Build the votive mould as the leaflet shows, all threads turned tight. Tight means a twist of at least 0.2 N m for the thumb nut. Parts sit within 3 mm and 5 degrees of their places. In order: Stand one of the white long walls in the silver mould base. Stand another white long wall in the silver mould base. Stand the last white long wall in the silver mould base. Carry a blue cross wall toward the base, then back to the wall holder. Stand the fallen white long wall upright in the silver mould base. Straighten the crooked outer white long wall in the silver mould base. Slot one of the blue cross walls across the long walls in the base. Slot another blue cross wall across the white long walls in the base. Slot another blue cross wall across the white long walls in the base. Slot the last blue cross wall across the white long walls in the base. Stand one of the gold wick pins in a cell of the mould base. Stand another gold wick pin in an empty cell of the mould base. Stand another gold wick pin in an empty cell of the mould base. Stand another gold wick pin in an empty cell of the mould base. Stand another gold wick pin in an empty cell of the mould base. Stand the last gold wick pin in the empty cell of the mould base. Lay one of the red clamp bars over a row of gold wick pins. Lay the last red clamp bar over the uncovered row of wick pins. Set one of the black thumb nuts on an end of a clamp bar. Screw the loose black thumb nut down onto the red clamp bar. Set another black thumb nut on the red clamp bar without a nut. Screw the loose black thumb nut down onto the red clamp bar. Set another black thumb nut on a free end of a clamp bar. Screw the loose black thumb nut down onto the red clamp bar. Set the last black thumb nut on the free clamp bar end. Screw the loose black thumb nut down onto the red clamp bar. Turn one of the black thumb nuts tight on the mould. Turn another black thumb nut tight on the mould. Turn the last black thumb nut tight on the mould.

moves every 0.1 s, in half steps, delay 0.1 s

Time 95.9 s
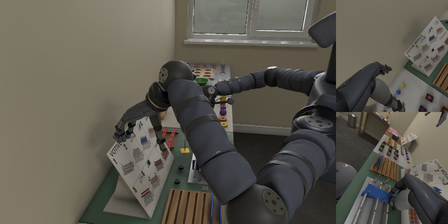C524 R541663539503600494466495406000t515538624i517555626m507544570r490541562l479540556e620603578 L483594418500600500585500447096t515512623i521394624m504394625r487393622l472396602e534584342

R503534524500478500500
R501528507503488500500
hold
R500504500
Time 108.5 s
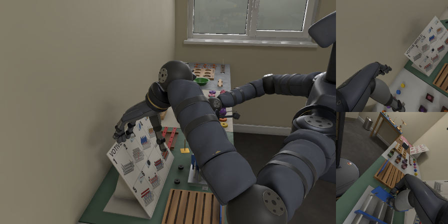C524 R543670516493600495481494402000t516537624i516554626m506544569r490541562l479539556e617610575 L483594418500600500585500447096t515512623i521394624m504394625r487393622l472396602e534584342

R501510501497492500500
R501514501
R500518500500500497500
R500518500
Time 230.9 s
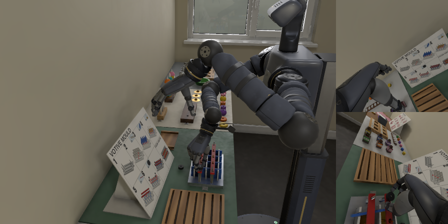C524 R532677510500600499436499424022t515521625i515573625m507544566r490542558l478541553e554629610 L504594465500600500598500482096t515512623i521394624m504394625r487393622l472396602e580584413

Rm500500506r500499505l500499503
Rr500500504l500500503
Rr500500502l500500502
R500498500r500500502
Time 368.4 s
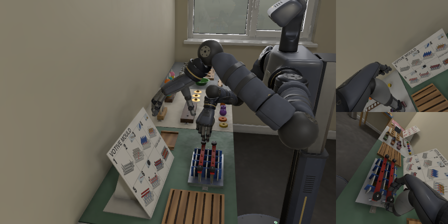C524 R545672562500600501471501404031t515524625i524570625m507570625r490540566l479539560e592650645 L504594465500600500598500482096t515512623i521394624m504394625r487393622l472396602e580584413

R484506503500426500500
R487508503499426499500
R491510502499430499500
R496514501499438499500
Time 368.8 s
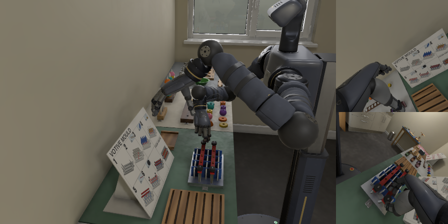C524 R542673563500600501524500403031t515524625i524570625m507570625r490540566l479539560e581645642 L504594465500600500598500482096t515512623i521394624m504394625r487393622l472396602e580584413

R499520501500462500500
R499526501
R500518500
hold
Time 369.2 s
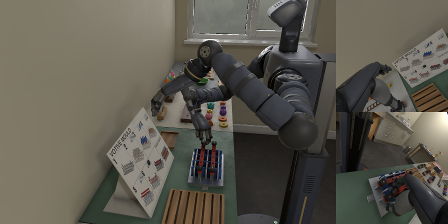C524 R541678563500600501546500411031t515524625i524570625m507570625r490540566l479539560e578644640 L504594465500600500598500482096t515512623i521394624m504394625r487393622l472396602e580584413

R500500500
hold
Rt500505500i500497500m500496500
Ri500496500m500495500
R503500500499500501500t500505500i500496500m500495500
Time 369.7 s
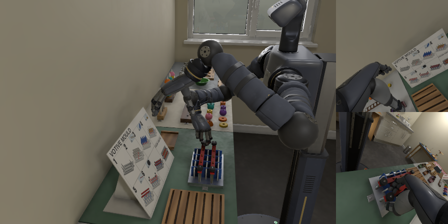C524 R541678563500600501545500411025t515527625i524568625m507567625r490540566l479539560e578644640 L504594465500600500598500482096t515512623i521394624m504394625r487393622l472396602e580584413

Rt500505500i500496500m500495500
R500500500t500500499i500496500m500495500
Ri500496501m499500500
Ri500498500m500500499
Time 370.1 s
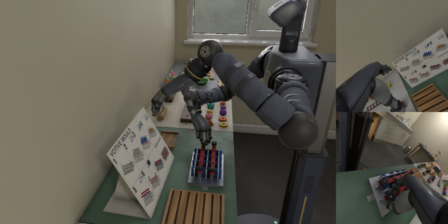C524 R542678563500600500545500411022t515527624i524563626m506564626r490540566l479539560e579645640 L504594465500600500598500482096t515512623i521394624m504394625r487393622l472396602e580584413

Rt501516496i499495498m500493497r500500499l500500499
Rt503529490i498489495m500486494r500500497l500500497
R500500500500504500500t502525492i498490496m499488495l501500497
R500500503500516500500t502526491i498488496m499487495r500500497
R501500504500530500500r500500497l501501497
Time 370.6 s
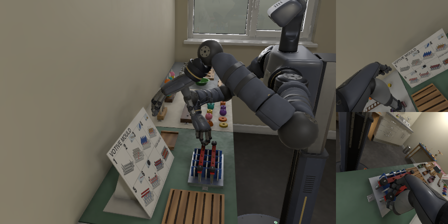C524 R541678563500600500543500410018t516530624i523563625m506563625r490540564l479539557e580645641 L504594466500600500598500482096t515512623i521394624m504394625r487393622l472396602e580584413

R501500504500538500500e533516513
R500500503500540500500t504526491m499485494r500500497l500500498
R500500503500542500500t506528489i498487495m499484492r500500497l500500498
R500500503500542500500t508531487i498486494m499482491l500500498
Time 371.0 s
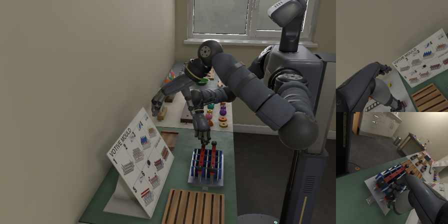C524 R542678564500600500517500401017t512531624i523562625m506564626r491540560l479540554e587648644 L504594465500600500598500482096t515512623i521394624m504394625r487393622l472396602e580584413

R500500503500540500500t509534485i497484494m499480490r500501497l500501498
R500500503500540500500i497484494l500501498
R500500503500540500500t511534484m500480490
R499500501500540500500i497483493r499501499l500501499
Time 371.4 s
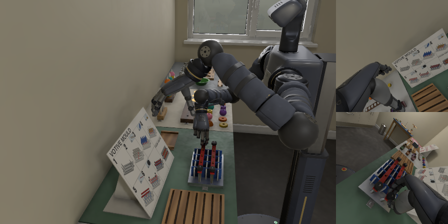C524 R542678564500600500488500401015t511533623i524562625m503564625r491541557l479541552e593650645 L504594465500600500598500482096t515512623i521394624m504394625r487393622l472396602e580584413

R500500500501542501500
R501500501501538501500
R500500503500524500500t512533485r500502499
R499500501500510500500
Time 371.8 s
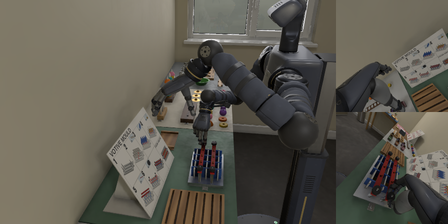C524 R542678563500600500462500408015t510533623i523562625m504564625r490542556l478541551e598653645 L504594465500600500598500482096t515512623i521394624m504394625r487393622l472396602e580584413

hold
hold
R500500503500518500500
R500500503500534500500t514533484i497483493m501479489
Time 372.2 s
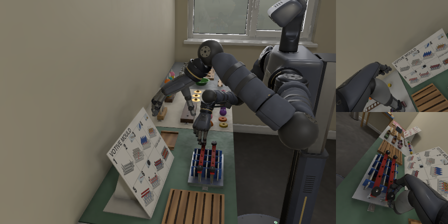C524 R542678563500600500459500409015t510533623i523562625m504564625r490543556l478541551e599653645 L504594465500600500598500482096t515512623i521394624m504394625r487393622l472396602e580584413

R500500503500540500500
R500500503501540499500
R501500501501542499500i497481492m504482491
R500500500501540501500
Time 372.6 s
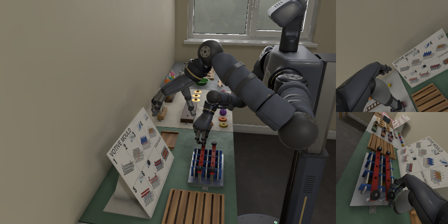C524 R542678563500600499435500424013t510534623i524563625m501562624r490543556l478541551e604657641 L504594465500600500598500482096t515512623i521394624m504394625r487393622l472396602e580584413

R501498501501526501500t515531485i496480492
R503500500
R503500500t517531485i494480492m500480490
hold
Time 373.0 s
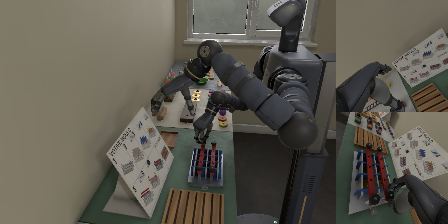C524 R542678564500600500425500434014t510534623i527562625m505563625r490543556l478541551e606659639 L504594465500600500598500482096t515512623i521394624m504394625r487393622l472396602e580584413

R503500500500504500500
R501500499500518500500
R503500497500532500500t518532485i494479491
R503498497500540500500
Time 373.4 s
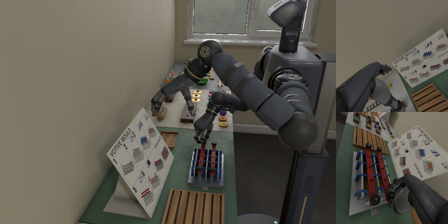C524 R542678563500600500420499440013t509534623i526561625m502562624r490543556l478541551e608661636 L504594465500600500598500482096t515512623i521394624m504394625r487393622l472396602e580584413

R503500497501542499500t519532484
R503500497501542499500
R503500497500540500500
R504500499500528500500t520533483m504480490
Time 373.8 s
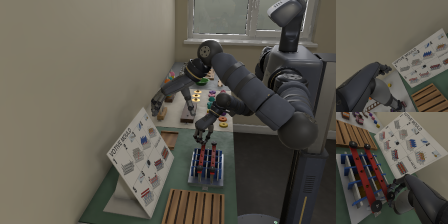C524 R543678563500600500406500465013t516533623i525560624m501563625r490543556l478541551e611665627 L504594465500600500598500482096t515512623i521394624m504394625r487393622l472396602e580584413

R502500506t502526488i495480491m504475488
Rt492513494i497487495m502481492
Rt491511495
Rt492507497
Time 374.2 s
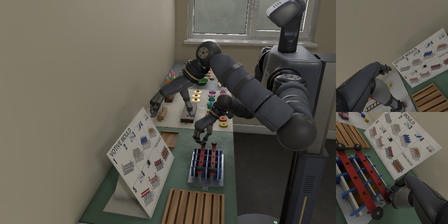C524 R541678562500600499404499473000t528557614i520558624m506559624r490543556l478541551e611665625 L503595465501600500598499483096t515512623i521394624m504394625r487393622l472396602e580584413

R515500505i500485494
Rm498483491
hold
Rt490509495i498482493m499480490
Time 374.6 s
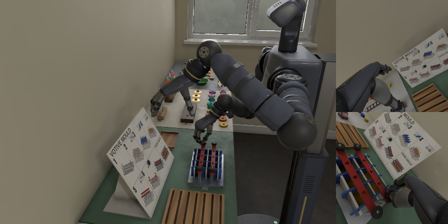C524 R541678562499600500404499474000t530558614i522559624m505560625r490543556l478541551e611665625 L503594465500600500598500482096t515512623i521394624m504394625r487393622l472396602e580584413

Rt490507497i498483494m501481492l500501499
Rt489500500i499488496m502485494r499501498l500501498
Rt488493504i500492498m501489496
Rt487485506i500497500m498493497r500501498l500501498
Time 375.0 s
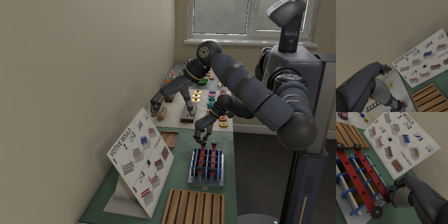C524 R541678563499600499404499474000t530557615i522559625m507559626r490544555l478542550e611665625 L503594465500600500598500482096t515512623i521394624m504394625r487393622l472396602e580584413

Rt487485506m500494497r500501500l500501500
R514502504t493488506i500495499m500492497r500500501l500500501
R511498503t492485507i500497499m500494497r500499501l502497502
R511492503t491479509i501500499m500499498r500499506l502497507
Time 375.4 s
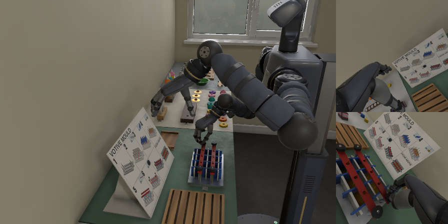C524 R541677562499600499403499474000t528554616i523561626m506562627r490544555l477543550e611665625 L503594465500600500598500482096t515512623i521394624m504394625r487393622l472396602e580584413

R511484503t490477509i501502499m500501498r500497507l501497509
R510480505t489473508i501505499m500503498
R505484503t488473503i500509499m500506498r500498506
R500482503t494490500i500505500m500502498l500500502
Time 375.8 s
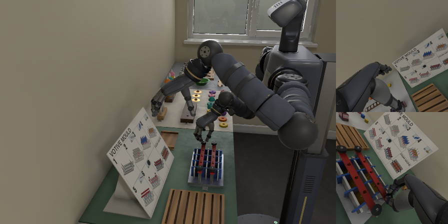C524 R543674563500600500404500474021t518529625i524564625m506566626r490541562l478539558e609665625 L504594465500600500598500482096t515512623i521394624m504394625r487393622l472396602e580584413

R497478505t498491499i500510500m500510500r500500502
R496466514t501488500i500516501m500516501r500500501
R493446525r500500501 L501500499
R491428535i500509500 L501500501
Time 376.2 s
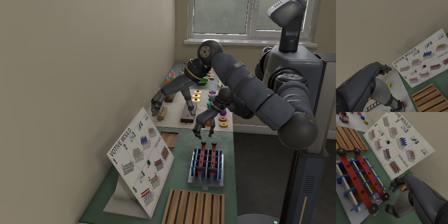C524 R542668565500600500404500473050t514514625i524579626m506580625r490540565l478539560e605664625 L504594465500600500598500482096t515512623i521394624m504394625r487393622l472396602e580584413

R489422539
R489430536
R493448525
R496470514
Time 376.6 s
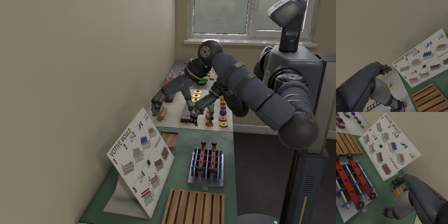C524 R540652573500600500404500473061t515509625i524585626m506584625r490540566l478539560e595661625 L504594465500600500598500482096t515512623i521394624m504394625r487393622l472396602e580584413

R500488506
hold
hold
hold
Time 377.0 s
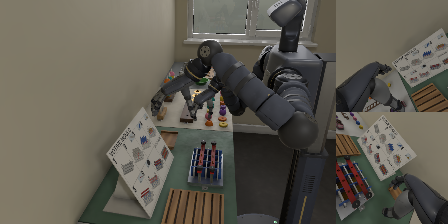C524 R540650574500600500404500473061t515509625i524585626m506584625r490540566l478539560e594661625 L504594465500600500598500482096t515512623i521394624m504394625r487393622l472396602e580584413

hold
hold
hold
hold
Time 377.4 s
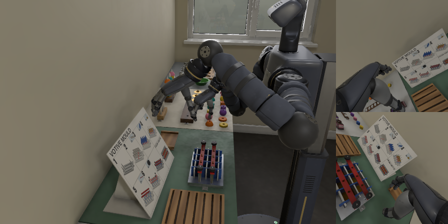C524 R540650574500600500404500473061t515509625i524585626m506584625r490540566l478539560e594661625 L504594465500600500598500482096t515512623i521394624m504394625r487393622l472396602e580584413

hold
hold
hold
hold
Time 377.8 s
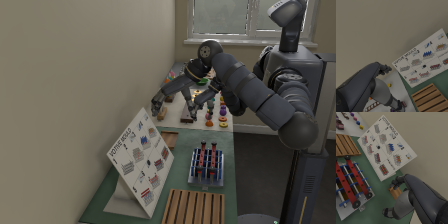C524 R540650574500600500404500473061t515509625i524585626m506584625r490540566l478539560e594661625 L504594465500600500598500482096t515512623i521394624m504394625r487393622l472396602e580584413

done
